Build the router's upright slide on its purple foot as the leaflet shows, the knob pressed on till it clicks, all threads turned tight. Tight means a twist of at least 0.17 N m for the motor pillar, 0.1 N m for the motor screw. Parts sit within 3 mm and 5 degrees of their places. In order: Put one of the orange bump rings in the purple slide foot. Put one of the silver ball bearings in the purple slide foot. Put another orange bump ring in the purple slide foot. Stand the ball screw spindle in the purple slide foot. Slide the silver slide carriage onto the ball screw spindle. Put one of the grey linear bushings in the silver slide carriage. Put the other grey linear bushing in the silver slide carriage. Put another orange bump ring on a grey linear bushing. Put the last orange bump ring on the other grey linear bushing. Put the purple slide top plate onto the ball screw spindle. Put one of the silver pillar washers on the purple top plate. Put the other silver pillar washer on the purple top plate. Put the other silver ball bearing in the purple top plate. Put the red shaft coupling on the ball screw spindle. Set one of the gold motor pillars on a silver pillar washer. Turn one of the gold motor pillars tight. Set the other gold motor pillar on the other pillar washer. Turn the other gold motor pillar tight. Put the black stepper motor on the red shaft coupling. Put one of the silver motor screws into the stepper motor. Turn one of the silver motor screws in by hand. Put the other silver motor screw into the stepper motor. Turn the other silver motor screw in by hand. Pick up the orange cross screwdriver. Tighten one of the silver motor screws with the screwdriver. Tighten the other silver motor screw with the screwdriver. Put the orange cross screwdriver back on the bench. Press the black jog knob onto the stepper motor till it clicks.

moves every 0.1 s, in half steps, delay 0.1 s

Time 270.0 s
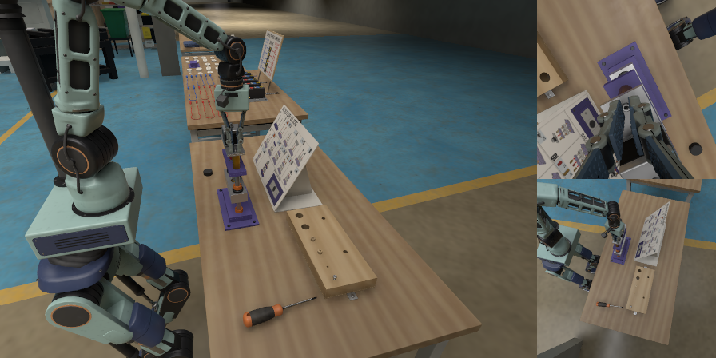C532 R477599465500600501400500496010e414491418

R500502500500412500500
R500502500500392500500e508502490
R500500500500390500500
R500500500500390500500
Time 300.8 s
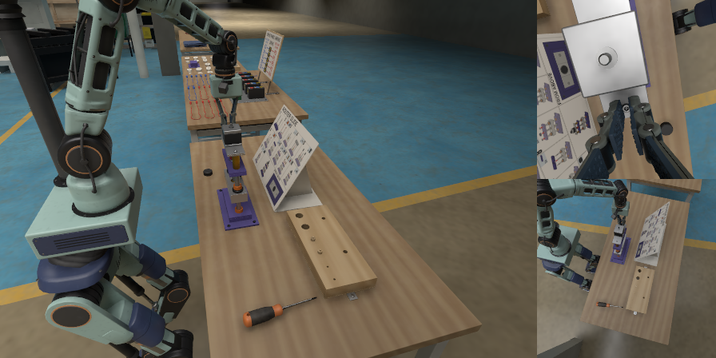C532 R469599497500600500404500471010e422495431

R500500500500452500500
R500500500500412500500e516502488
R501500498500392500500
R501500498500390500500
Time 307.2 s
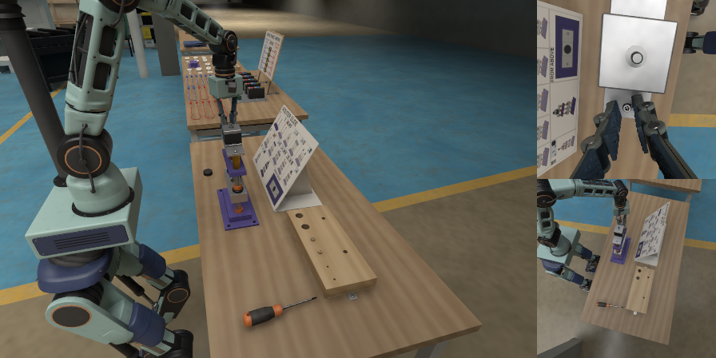C532 R469599497500600500425500433017e423495430

R501500498500392500500
R499500502500392500500
R499500502500394500500e521506487
R500500500500394500500
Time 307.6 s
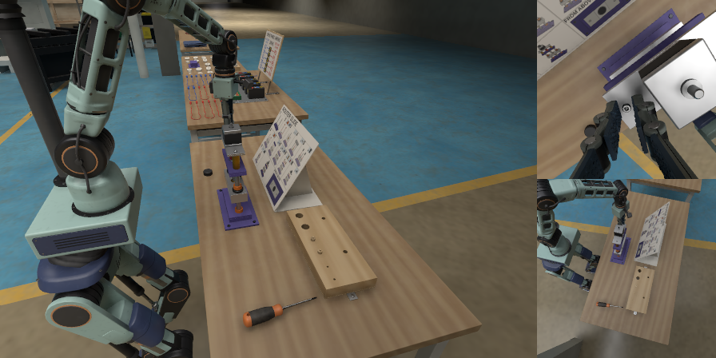C532 R469599497500600501496501400017e426495427

R501500498500392500500
R500500500500394500500
R499502502500394500500
R500500500500392500500e531514481
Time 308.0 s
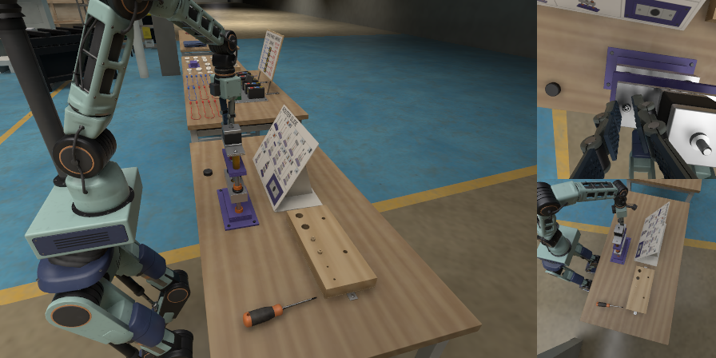C532 R469599497500600501569500427017e430497424

R500500500499392502500
R503500499500394500500
R500500500500394500500
R498500499500392500500e538522480
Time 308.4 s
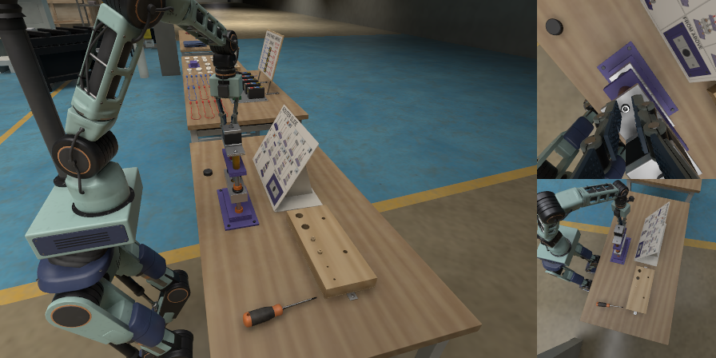C532 R469599496500600501600500499018e437500420

R500500500500394500500
R500502500500394500500
R499502502500392500500e546532480
R500500500500394500500
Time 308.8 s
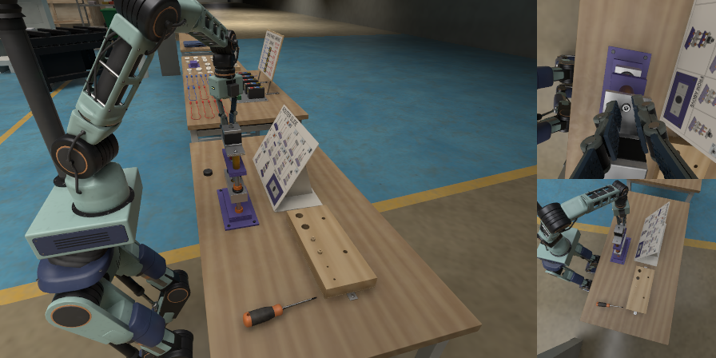C532 R469599496500600500570500571017e445504416

R501500498500394500500
R500500500500392500500e545540484
R500502500500394500500
R500502500500394500500
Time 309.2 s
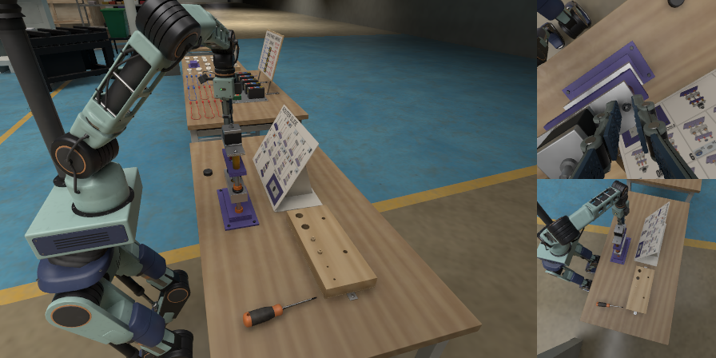C532 R469599496500600500498500600018e455512412

R500502500500392500500e542546491
R500502500500400500482
R500502500500438500500
R500502500500484500500
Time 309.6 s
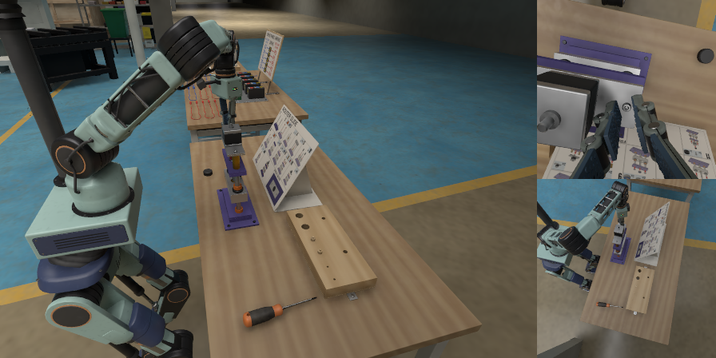C532 R469600496500600500431500572015e463522409

R500502500500540500500
R500502500500584500500e474468506
R500502500498604499500
R500502500500608500500
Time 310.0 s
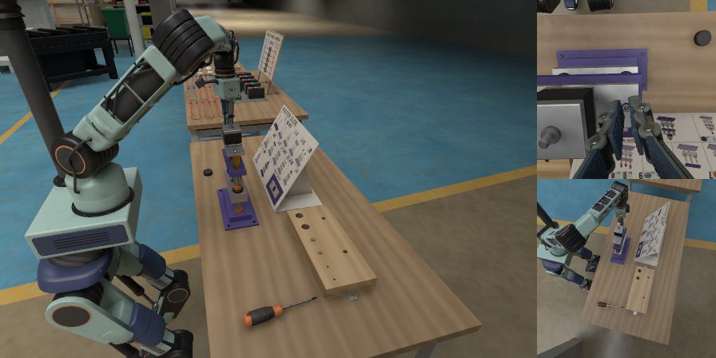C532 R469600496500600500462500592010e461519410

R500502500500608500500
R500502500498606499500e459462516
R500502500498606499500
R500502500500606500500
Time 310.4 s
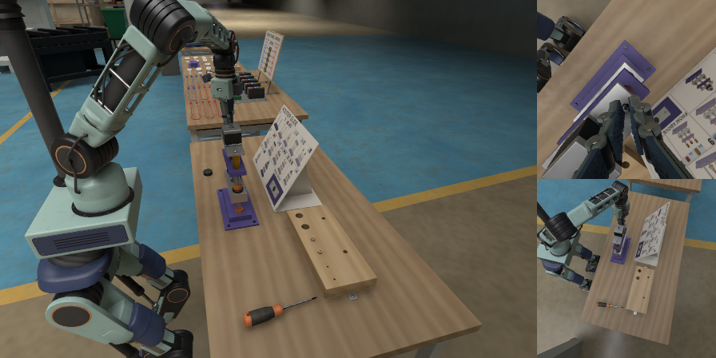C532 R469600496500600500531500595010e452510413

R500502500500606500500
R499502502498608499500e460472523
R499502502498608499500
R499502502500606500500
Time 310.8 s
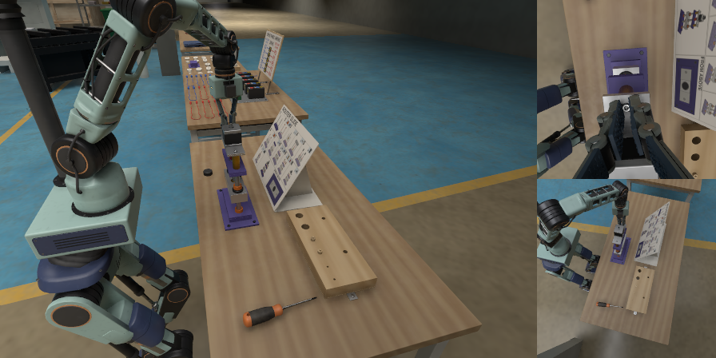C532 R469600496500600500594500534010e443503417

R499502502500608500500
R502502501500606500500
R502500501500606500500e473488515
R502500501500608500500
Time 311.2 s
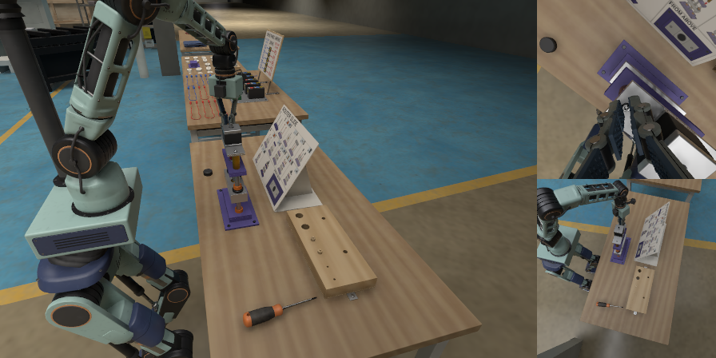C532 R469600496500600500590500456010e435498422

R502500501500606500500
R502500501500606500500
R502500501500608500500
R502500501498608499500e483494511
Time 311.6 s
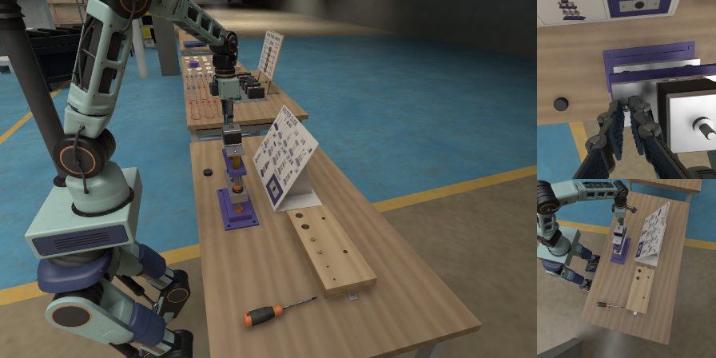C532 R469600496499600501531501405010e429496426

R502500501498608499500
R502500501501608498500
R502500501501606498500
R502500501500608500500
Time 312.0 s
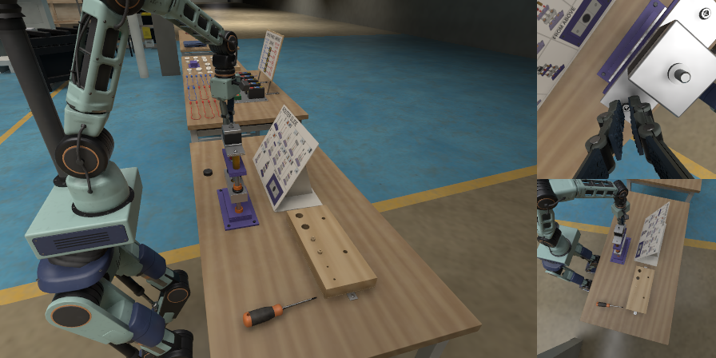C532 R469600497500600501453501412010e426495428

R502500501500606500500
R500500500499598497500
R500500500498562499500
R501500498500522500500
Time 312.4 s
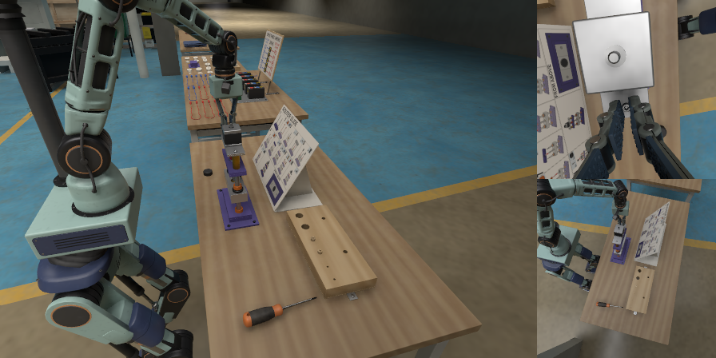C532 R469600497500600501408500461010e422494431

R501500498500504500500
hold
hold
R500500500500498500510
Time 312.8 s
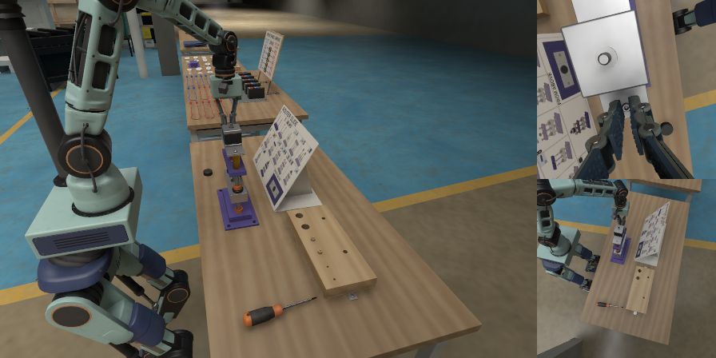C532 R469600497500600500404500471010e422494431

R500500500500490500508e507502495
R500500500500454500500
R501500498500414500500
R500500500500396500500
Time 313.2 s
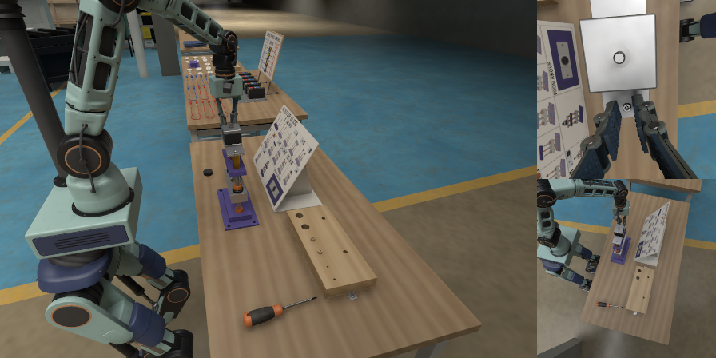C532 R469599497500600501414500449018e423495430

R500498500500394500500
R500498500500392500500
R500500500500392500500e519506486
R500502500500394500500
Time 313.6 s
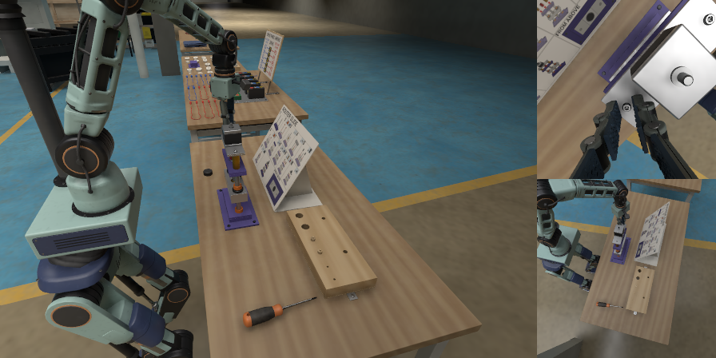C532 R469599497500600501477501403018e425495428

R500500500500394500500
R500500500500392500500
R500500500500394500500
R500500500500394500500e529510484
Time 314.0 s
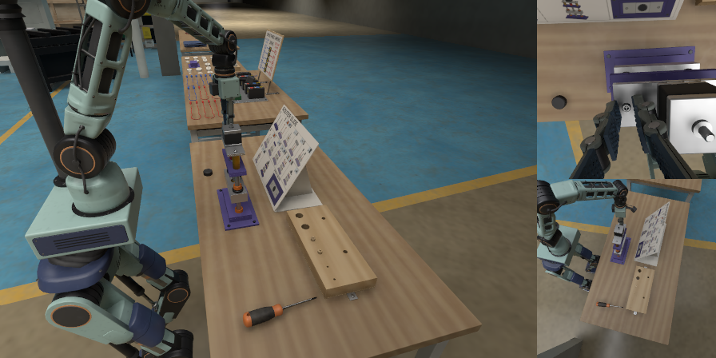C532 R469599496500600501553500415018e429496425

R500500500500392500500
R500500500500394500500
R500500500500392500500
R499500502500392500500e538520480
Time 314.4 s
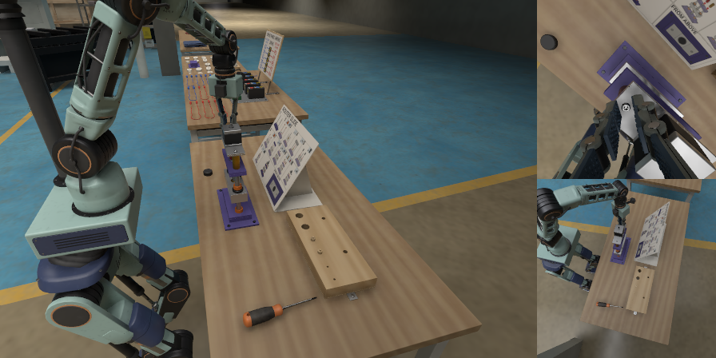C532 R469599496500600501598500480018e435498421

R500500500500394500500
R500500500500392500500
R500500500498392499500
R500502500498392499500e546532480
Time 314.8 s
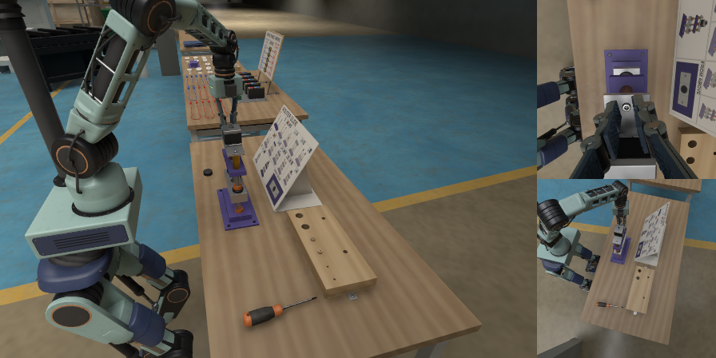C532 R469599496500600501583500556018e443503417

R500502500500392500500
R501502498500396500500
R500502500500394500500
R500502500499392502500e546546487
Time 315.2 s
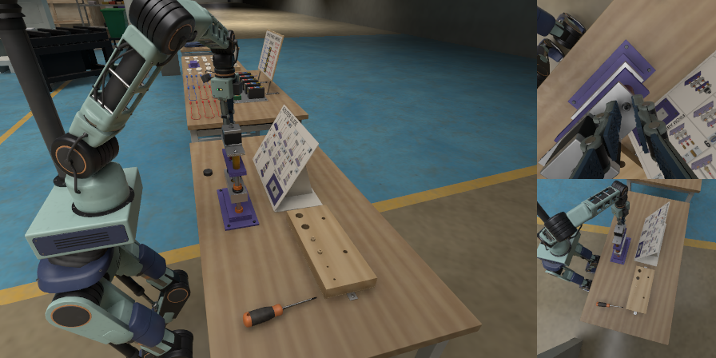C532 R469600496500600500517500599018e452510413

R500502500499402502482
R500502500500438500500
R499502502500482500500
R500500500500540500500
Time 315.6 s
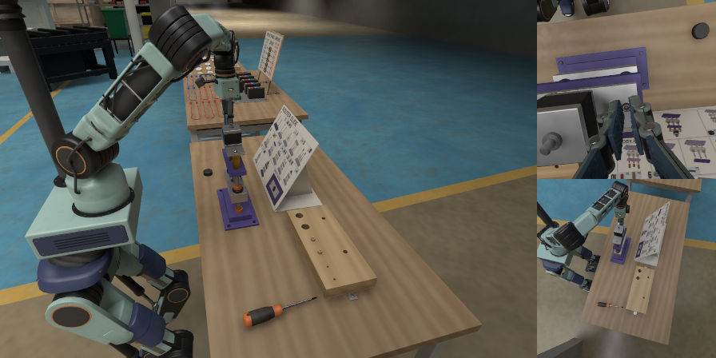C532 R469600496500600500462500592010e460518410

R500500500500584500500e470466509
R500500500498604499500
R500500500500608500500
R500500500500608500500e456464517
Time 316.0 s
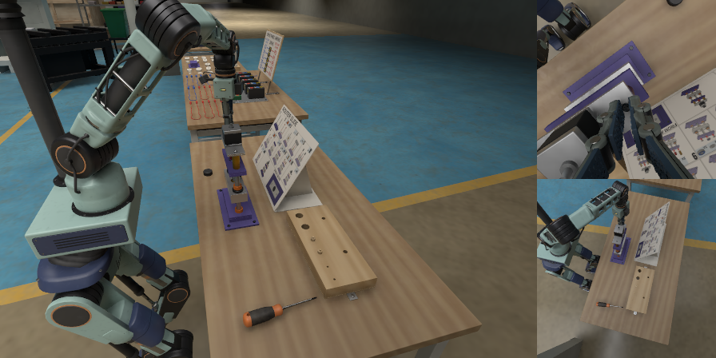C532 R469600496499600500520500598010e454512412

R500500500498608499500
R499500502498608499500
R499500502499608497500e459472521
R500500500500608500500
